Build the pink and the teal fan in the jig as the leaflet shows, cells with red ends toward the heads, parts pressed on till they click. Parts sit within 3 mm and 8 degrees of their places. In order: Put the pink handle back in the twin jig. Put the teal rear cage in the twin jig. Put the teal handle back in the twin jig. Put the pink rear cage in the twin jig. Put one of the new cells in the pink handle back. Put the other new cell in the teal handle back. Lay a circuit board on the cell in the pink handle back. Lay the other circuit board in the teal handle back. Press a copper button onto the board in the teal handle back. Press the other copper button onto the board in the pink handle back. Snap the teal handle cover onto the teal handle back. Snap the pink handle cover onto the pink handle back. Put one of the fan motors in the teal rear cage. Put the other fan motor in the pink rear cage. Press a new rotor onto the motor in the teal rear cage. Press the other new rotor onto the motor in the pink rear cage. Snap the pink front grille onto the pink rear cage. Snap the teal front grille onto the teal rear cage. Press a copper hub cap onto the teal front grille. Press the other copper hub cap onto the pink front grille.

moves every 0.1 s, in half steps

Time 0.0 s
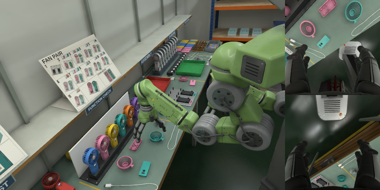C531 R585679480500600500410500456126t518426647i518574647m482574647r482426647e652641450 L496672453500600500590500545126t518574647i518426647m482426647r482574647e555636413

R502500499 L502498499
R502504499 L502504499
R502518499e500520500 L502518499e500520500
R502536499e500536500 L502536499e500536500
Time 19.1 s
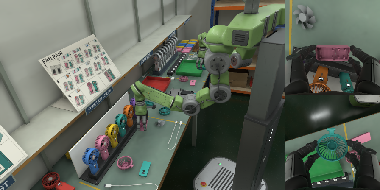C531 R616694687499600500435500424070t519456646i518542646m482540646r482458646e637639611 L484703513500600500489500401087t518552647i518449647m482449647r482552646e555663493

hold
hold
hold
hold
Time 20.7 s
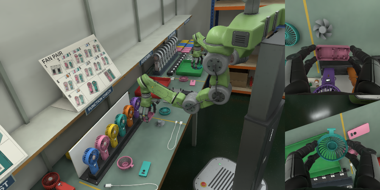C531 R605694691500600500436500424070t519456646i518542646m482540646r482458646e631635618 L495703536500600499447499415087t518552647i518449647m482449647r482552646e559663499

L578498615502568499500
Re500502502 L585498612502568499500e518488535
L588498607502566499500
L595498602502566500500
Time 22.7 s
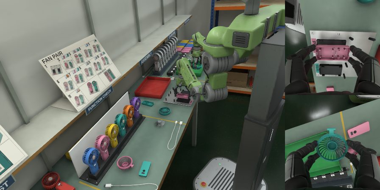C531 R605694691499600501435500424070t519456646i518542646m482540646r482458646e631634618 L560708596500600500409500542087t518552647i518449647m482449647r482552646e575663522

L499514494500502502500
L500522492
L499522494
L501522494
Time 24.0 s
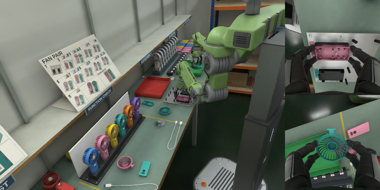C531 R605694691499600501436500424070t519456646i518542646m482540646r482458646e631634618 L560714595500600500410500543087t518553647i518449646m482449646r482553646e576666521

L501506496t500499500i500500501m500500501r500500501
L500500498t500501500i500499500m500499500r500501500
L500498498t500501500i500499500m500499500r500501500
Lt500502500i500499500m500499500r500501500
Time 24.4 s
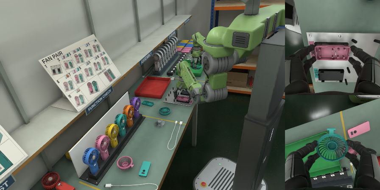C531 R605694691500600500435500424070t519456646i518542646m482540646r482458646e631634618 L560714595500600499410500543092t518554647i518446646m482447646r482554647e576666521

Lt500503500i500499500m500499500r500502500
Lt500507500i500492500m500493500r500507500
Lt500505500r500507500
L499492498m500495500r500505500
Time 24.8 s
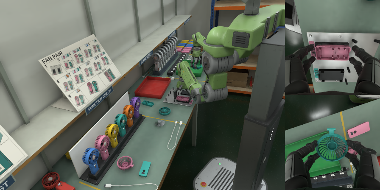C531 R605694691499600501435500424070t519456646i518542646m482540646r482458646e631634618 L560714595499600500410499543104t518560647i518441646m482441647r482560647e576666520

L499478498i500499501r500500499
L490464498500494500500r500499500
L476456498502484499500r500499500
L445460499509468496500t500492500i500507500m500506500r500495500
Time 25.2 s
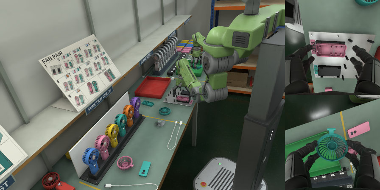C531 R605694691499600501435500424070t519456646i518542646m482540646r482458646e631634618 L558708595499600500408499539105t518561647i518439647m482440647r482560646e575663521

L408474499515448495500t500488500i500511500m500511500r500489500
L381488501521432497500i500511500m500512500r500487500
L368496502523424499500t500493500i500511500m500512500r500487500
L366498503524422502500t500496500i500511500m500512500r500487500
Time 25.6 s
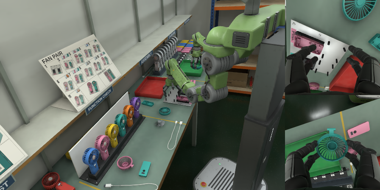C531 R605694691499600501435500424070t519456646i518542646m482540646r482458646e631634618 L536705596499599513400500496082t518549647i518451647m482452646r482548646e567663520

L364498503523420505500t500496500i500511500m500511500r500489500
L366498503522420509500t500495500i500505500m500505500r500495500
L368500504522420513500t500493500i500505500m500504500r500496500
L374504503521424515500t500492500
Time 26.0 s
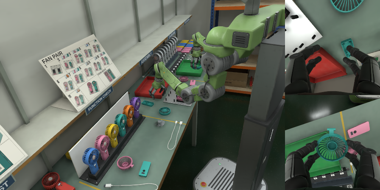C531 R605694691499600501435500424070t519456646i518542646m482540646r482458646e631634618 L508705598484596524418500443067t518543647i518460647m482461647r482539646e560662520

L386512504517432516500t500494499i500516498m500516498r500485498
L413520502511448515500t500499500i500502500m500501500r500499500
L449526500506468510500t500493499i500508499m500508499r500492499
L480524499505486505500t500499501i500494501m500493501r500506501
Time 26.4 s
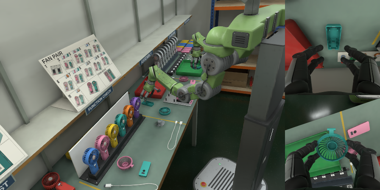C531 R605694691500600501435500424070t519456646i518542646m482540646r482458646e631634618 L489708598468592522445500417054t518537646i518468646m482468646r482532646e555661523

hold
Lr500506501
Lt500501500
hold
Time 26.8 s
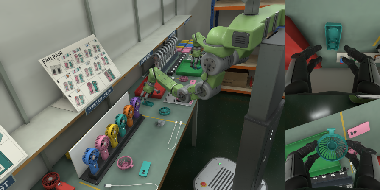C531 R605694691499600501435500424070t519456646i518542646m482540646r482458646e631634618 L488710598466591523446501416057t518537647i518463647m482463647r482537647e555662523

hold
hold
L499500498
hold
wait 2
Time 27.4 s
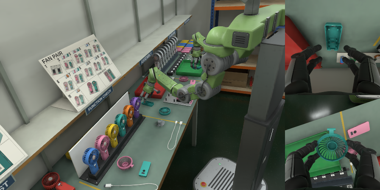C531 R605694691499600501435500424070t519456646i518542646m482540646r482458646e631634618 L488710599466591523446501416057t518537647i518463647m482463647r482537647e555662523

L501514496500500502500
L501530496
L501538496498500501500
L500530498
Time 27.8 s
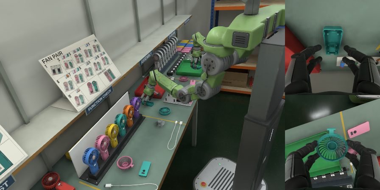C531 R605694691499600501435500424070t519456646i518542646m482540646r482458646e631634618 L488716598465591522446499416057t518537647i518463647m482463647r482537647e556663522

L500518498
hold
hold
L501498496t500497500i500503500m500503500r500497500
Lt500491500i500509500m500508500r500492500
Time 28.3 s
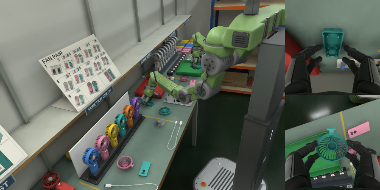C531 R605694691499600501435500424070t519456646i518542646m482540646r482458646e631634618 L488718598465591522446499416055t518535647i518464647m482464647r482536647e556663522

Lt500487500i500512500m500512500r500488500
Lt500487500i500513500m500512500r500488500
Lt500495499i500507499m500507499r500493499
Lt500482493i500528489m500525491r500475491
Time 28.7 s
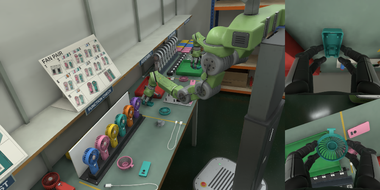C531 R605694691499600501435500424070t519456646i518542646m482540646r482458646e631634618 L488718598465591522446499416039t518527647i518471648m482476646r482524646e556663522

Lt500468484i500546474m500540477r500460477
Lt500461479i500553466m500544471r500456471
Lt500463480i500551468m500526482r500474482
Lt500461480i500553469m500526485r500474485
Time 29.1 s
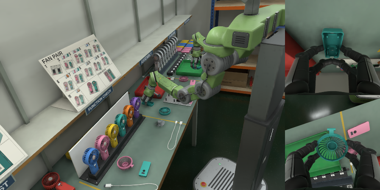C531 R605694691499600501435500424070t519456646i518542646m482540646r482458646e631634618 L488718598465591522446499416036t518525646i518473646m482495638r482505638e556663522

Lt500462481i500552470m500525486r500475486
Lt500463482i500551471m500524486r500476486
Rt500530495i501454485m501456484r501548484 Lt500465483i500549473m500523486r500477486
Ri501454485m501456484r501548484 L500496498t500468486i500545477m500519489r500481489
Ri501453485m501456484r501548484 L500482498t500470487i500543479m500517490r500483490
Ri501453485m501456484r501548484 L503464497t500471488i500542480m500516491r500484491
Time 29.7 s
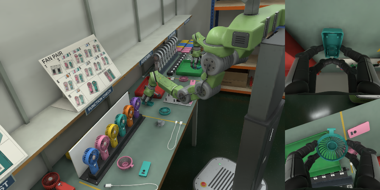C531 R605694691500600501435500424070t519456646i518542646m482540646r482458646e631634618 L488717598465591522446499416036t518525646i518473647m482495640r482505640e556663522

Ri501454485m501456484r501548484 L511434498t500472489i500541481m500515492r500485492
Ri501454485m501456484r501548484 L524414504i500540482m500514493r500486493
Ri501454485m501456484r501548484 L550416514500498500500t500472489
Ri501454485m501456484r501548484 L579438521498496500500t500473489i500539483m500513493r500487493
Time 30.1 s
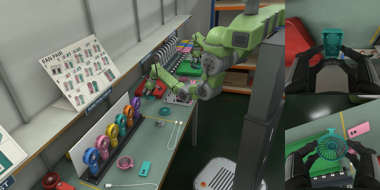C531 R605694691500600501435500424070t519456646i518542646m482540646r482458646e631634618 L493702600465591522446500416036t518525646i518473647m482494640r482505640e558661523

Ri501454485m501456484r501548484 L609468528498494500500t500474490i500538484m500512494r500488494
Ri501454485m501456484r501548484 L628490534500494500500i500537485m500511494r500489494
Ri501454485m501456484r501548484 L635504536500494498500
Ri501454485m501456484r501548484 L635506536500494498500t500475491i500536485m500511495
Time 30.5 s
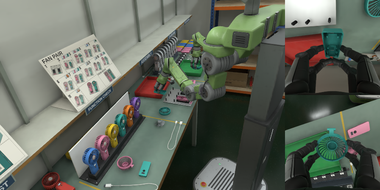C531 R605694691500600501435500424070t519456646i518542646m482540646r482458646e631634618 L517698607464591520450499414036t518525646i518473647m482494640r482505641e568661524

Rt499530495i501454485m501456484r501548484 L636508534500492498500m500510495r500490495
Ri501454485m501456484r501548484 L635508536
Ri501454485m501456484r501548484 L635508536500494498500t500476491i500535486r500491495
Ri501454485m501456484r501548484 L633510535500494498500i500534487m500509496
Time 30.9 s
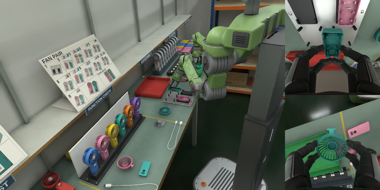C531 R605694691500600501435500424070t519456647i518542646m482540646r482458646e631634618 L545700614463591518454499411036t518525647i518473647m482494641r482505641e578660528

Ri502454485m502456484r501548484 L622514533500494498500t500477492i500533487m500508496r500492496
Ri502454485m502456484r502548484 L605522527500496498500
Ri502454485m502456484r502548484 L570528516r500493496
Ri502454485m502456484r502548484 L537528507t500478492m500507496
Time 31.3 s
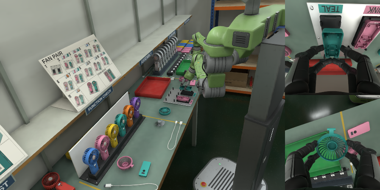C531 R605694691499600501435500424070t519456647i518542646m482540646r482458646e631634618 L566704620463591517457499410037t518525647i518473647m482494641r482506641e586658533

Ri502454485m502456484r502548484 L513518499500500498500
Ri502454485m502456484r502548484 Li500532488m500507497r500493497
Ri502454485m502456484r502548484 Lt500477492i500533487m500508496r500492496
Ri502454485m502456484r502548484
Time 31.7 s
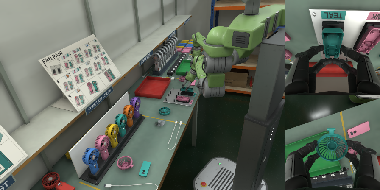C531 R605694691500600501435500424070t519456647i518542646m482540646r482458646e631634618 L568707620463591517457500410037t518525647i518473647m482494641r482506641e586658533

Ri502454485m502456484r502548484 L500498498
Ri502454485m502456484r502548484
Ri502454485m502456484r502548484 L499506498
Ri502454485m502456484r502548484 L497518497
Ri502454485m502456484r502548484 L497524497500498500500
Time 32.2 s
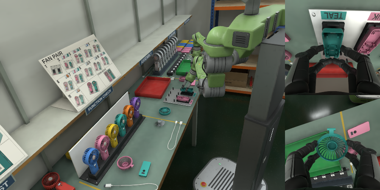C531 R605694691499600501435500424070t519456647i518542646m482540646r482458646e631634618 L568709621463591517457500410037t518525647i518473647m482494641r482506641e586658533

Ri502454485m502456484r502548484 L499522498
Ri502454485m502456484r502548484 L499516496
Ri502454485m502456484r502548484 L501510496
Ri502454485m502456484r502548484
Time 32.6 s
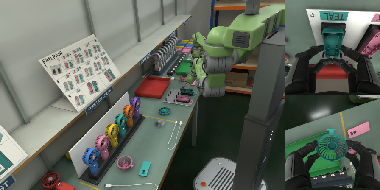C531 R605694691499600501436500424070t519456647i518542646m482540646r482458646e631634618 L567711621463591517458500409036t518526647i518473646m482494641r482506641e586659533

Ri502454485m502456484r502548484
Ri502454485m502456484r502548484
Ri502454485m502456484r502548484 L499504496
Ri502454485m502456484r502548484 L499500496
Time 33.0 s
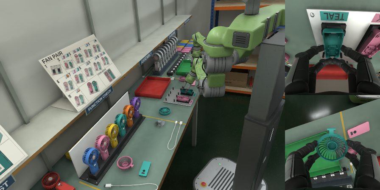C531 R605694691499600501436500424070t519456647i518542646m482540646r482458646e631634618 L567711621464592517458500409036t519526647i518474646m482494641r482506641e586659533

Ri502454485m502456484r502548484 L499490496
Ri502454485m502456484r502548484 L501478496
Ri502454485m502456484r502548484 L500472498
Ri502454485m502456484r502548484 L501478496t500476491i500531488
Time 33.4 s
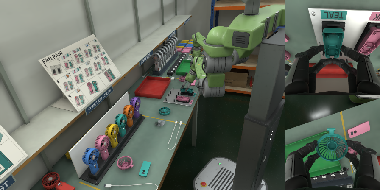C531 R605694691500600500435500424070t519456647i518542646m482540646r482458646e631634618 L567708621463592517458500409037t519526647i518474646m482494641r482506641e586658533

Ri502454485m502456484r502548484 L500488498
Ri502454485m502456484r502548484
Ri502454485m502456484r502548484 L500498498
Ri502454485m502456484r502548484 L500498498502502500500
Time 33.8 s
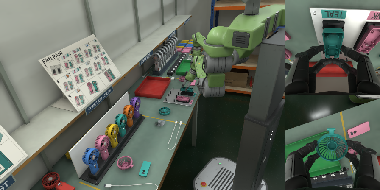C531 R605694691499600501435500424070t519456647i518542646m482540646r482458646e631634618 L567707621463591517458500409037t519526647i518474646m482494641r482506641e586658533

Ri502454485m502456484r502548484
Ri502454485m502456484r502548484
Ri502454485m502456484r502548484 L499498496
Ri502454485m502456484r502548484 L499506496498498501500
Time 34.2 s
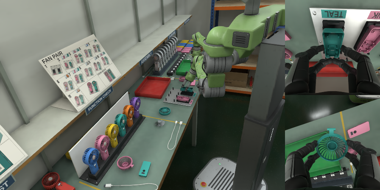C531 R605694691499600501435500424070t519456647i518542646m482540646r482458646e631634618 L567707621463591518457500410037t519526647i518474646m482494641r482506641e586658533

Ri502454485m502456484r502548484 L499518496493498503500
Ri502454485m502456484r502548484 L501524496493498503500
Ri502454485m502456484r502548484 L500524498
Ri502454485m502456484r502548484 L500518498
